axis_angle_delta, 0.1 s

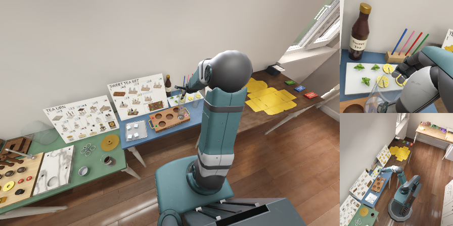R 599 -84 196, 13 22 -97, 86 -51 0, 51, tips 15 12 124, 21 79 126, 4 78 126. Base. Head -13 53. Camera 13 156 798, 59 -14 -80, -23 -97 0

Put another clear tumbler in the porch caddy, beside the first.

position: -0.3 3.3 -2.5; rotation: 0.11 0.08 0.99 3.0; gripper: 3.6; thumb: 0.1 1.7 -0.2; index: -0.1 -1.0 -0.1; middle: 0.1 -0.7 -0.1
